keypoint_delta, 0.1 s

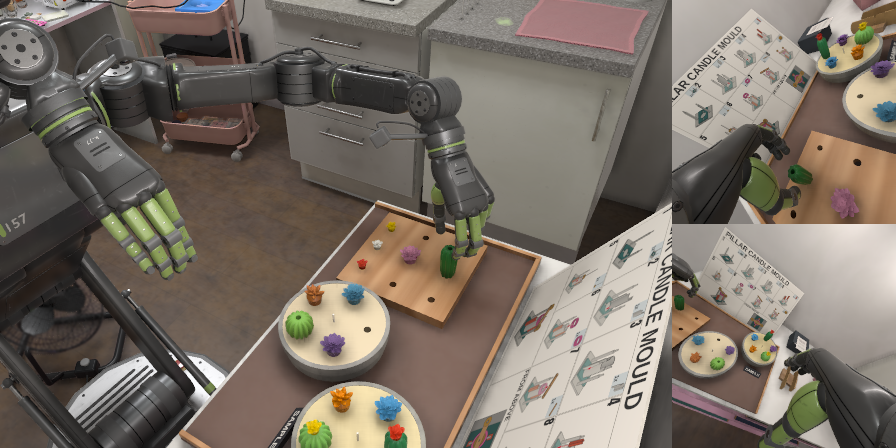R -236 426 474, 0 100 0, 79 0 -61, 96, tips 15 -12 123, 21 106 124, 4 106 125, -13 107 122, -28 104 102. L 150 630 663, -1 100 -1, -39 0 92, 46, tips 15 -16 124, 24 -77 125, 7 -77 125, -10 -40 66, -21 -39 59. Camera 738, -4 66 75, 100 6 0

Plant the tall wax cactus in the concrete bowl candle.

R500500500500500500500500500 L499500501499500502504499494t500500500i500499500m500499500r500500500l500500499
